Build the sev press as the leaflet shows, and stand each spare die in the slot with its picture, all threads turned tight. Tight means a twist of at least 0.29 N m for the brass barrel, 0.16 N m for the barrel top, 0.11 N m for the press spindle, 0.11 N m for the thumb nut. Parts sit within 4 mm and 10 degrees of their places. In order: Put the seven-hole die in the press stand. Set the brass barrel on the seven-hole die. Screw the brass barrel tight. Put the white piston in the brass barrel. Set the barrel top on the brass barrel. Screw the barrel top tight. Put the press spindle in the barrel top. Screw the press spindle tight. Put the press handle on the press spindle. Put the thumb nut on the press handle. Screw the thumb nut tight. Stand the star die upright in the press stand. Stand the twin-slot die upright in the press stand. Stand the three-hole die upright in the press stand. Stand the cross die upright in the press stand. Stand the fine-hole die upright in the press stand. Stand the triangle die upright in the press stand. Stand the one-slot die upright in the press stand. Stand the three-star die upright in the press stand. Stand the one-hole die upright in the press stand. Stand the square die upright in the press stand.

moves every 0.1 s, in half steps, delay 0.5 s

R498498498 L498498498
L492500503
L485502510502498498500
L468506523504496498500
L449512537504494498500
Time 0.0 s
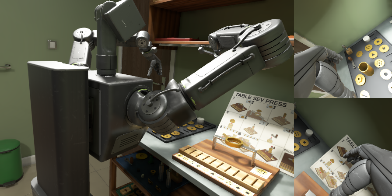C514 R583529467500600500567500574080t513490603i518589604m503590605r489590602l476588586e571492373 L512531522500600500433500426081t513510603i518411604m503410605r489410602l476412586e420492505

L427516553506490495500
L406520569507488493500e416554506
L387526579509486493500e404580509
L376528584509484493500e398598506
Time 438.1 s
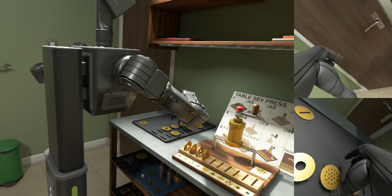C514 R549603532503600500470501595060t513490603i512590603m506536562r491534556l482533550e550560437 L414536601516594530456534417081t513510603i518411604m503410605r489410602l476412586e360537513

R489492491528478439500t500504500
R487492489533474430500t500504500i500497500
R487492489535474430500t500501500i500499500
R487492491532476439500t500503500i500497500
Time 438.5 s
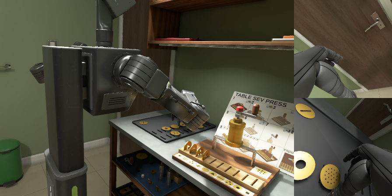C514 R549602532508600502468501595048t512497605i512579606m506536562r491534556l482533550e550561436 L414536601516594530456534417081t513510603i518411604m503410605r489410602l476412586e360537513

R489494493526480453500t500501500i500501500
R493496495519486468500i500501500
R497498494512492483500
R500498496
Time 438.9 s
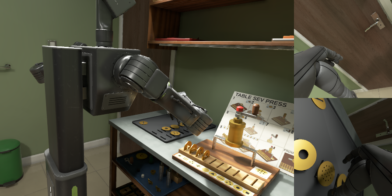C514 R548601532540590520457499590041t512502605i513576605m506536562r491534556l482533550e551563430 L414536601516594530456534417081t513510603i518411604m503410605r489410602l476412586e360537513

hold
hold
hold
R500506498
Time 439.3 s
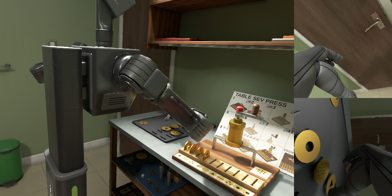C514 R547600532558573537447499585040t512503605i512576605m506536562r491534556l482533550e550567424 L414536601516594530456534417081t513510603i518411604m503410605r489410602l476412586e360537513

R500514498
R500528498
R500538498
R500544498
R500542498
R500532496
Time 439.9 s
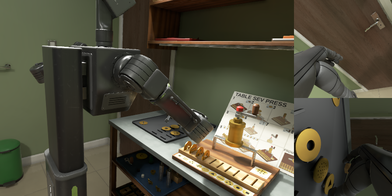C514 R547600531559571539446499584040t512503605i512576605m506536562r491534556l482533550e550568423 L414536601516594530456534417081t513510603i518411604m503410605r489410602l476412586e360537513

R500520498
hold
hold
hold
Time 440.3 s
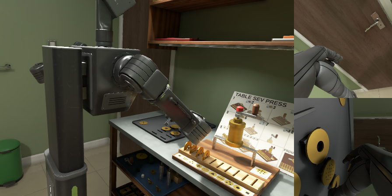C514 R547605532559571539446499584040t512503605i512576605m506536562r491534556l482533550e548570423 L414536601516594530456534417081t513510603i518411604m503410605r489410602l476412586e360537513

hold
Rt500504500i500496500
R498500496
Ri500496500
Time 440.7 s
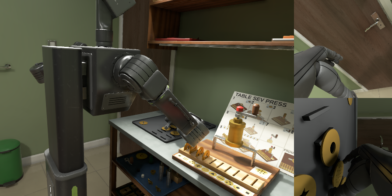C514 R547610532559571538446499584040t512503605i512576605m506536562r491534556l482533550e547571423 L414536601516594530456534417081t513510603i518411604m503410605r489410602l476412586e360537513

Rt500503500i500496500
Rt500503500i500496500
Rt500499500i500499500
Rt501504500i501495500m500500499r500500499l500500499
Rm500500498r500500497l500500498
Rt500506500i500495500m500500497
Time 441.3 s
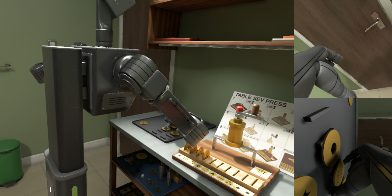C514 R547610532559571538446499584035t512506605i513572605m506536562r491534556l482533550e547571423 L414536601516594530456534417081t513510603i518411604m503410605r489410602l476412586e360537513

Rt500506500m500500497l500500498
Ri500495500m500500497r500500498l500500498
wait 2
R500496498t501510499i501490499m500501499r500501498l500501498
R500492498t501512499i501489499m500500498l501501498
R500482496i501488499m500500497r500500498
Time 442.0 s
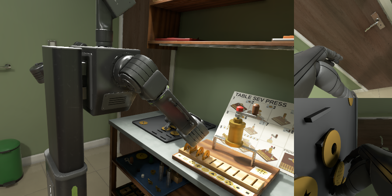C514 R547610531559571538446499584033t512507605i512570605m506536559r491534553l482533548e547571423 L414536601516594530456534417081t513510603i518411604m503410605r489410602l476412586e360537513

R500472496t500512499r500501498l500501498
R500470496
R500472498m500501499r500501498
hold
R500490498500500498500
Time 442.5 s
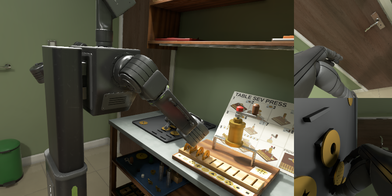C514 R547610532559571538446499584032t513508604i513570605m506537556r492534550l482534545e547571423 L414536601516594530456534417081t513510603i518411604m503410605r489410602l476412586e360537513

hold
hold
hold
R503492486499504506500
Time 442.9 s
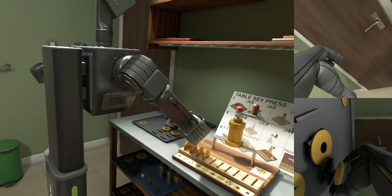C514 R547605531559571539446499584033t513508604i513570605m506537554r492535548l482535543e548570423 L414536601516594530456534417081t513510603i518411604m503410605r489410602l476412586e360537513

R507486471495510511500
R515474446490522521500
R521464422487532531500
R528454397484542544500
R536448376483550554500
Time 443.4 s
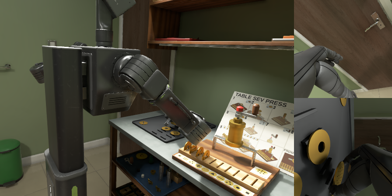C514 R547605531560571538446499584033t513508604i513570605m506538553r492535547l482535543e548570423 L414536601516594530456534417081t513510603i518411604m503410605r489410602l476412586e360537513

R539446362484554560500
R542446355486556562500e528468393
R542448351492556563500
R544450349496556565500
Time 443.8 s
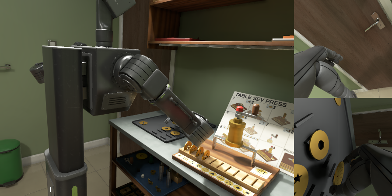C514 R549602524555578529455498589033t513508604i513570605m506538553r492535547l482535543e550569418 L414536601516594530456534417081t513510603i518411604m503410605r489410602l476412586e360537513

R543452347502556564500
R543452347506556564500
R543454345512556563500
R541458343516556563500
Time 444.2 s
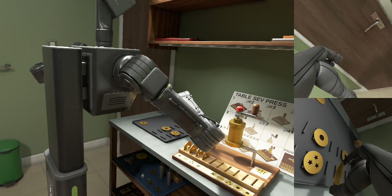C514 R554594503533594509484496599033t513508604i513570605m506538553r492535547l482535543e555566403 L414536601516594530456534417081t513510603i518411604m503410605r489410602l476412586e360537513

R541468343522556562500
R535478346526554560500
R533492362527548552500e461274407
R532506378526546542500
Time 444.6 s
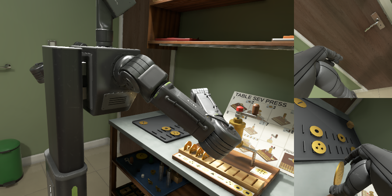C514 R561586478499600504517496598033t512508604i513570605m506538553r492535547l482535543e555558380 L414536601516594530456534417081t513510603i518411604m503410605r489410602l476412586e360537513

R538522390524546536500
R538540398521544530500e461462470
R530552413518534524500e465516469
R516560438514522517500e476544478 Le500500502
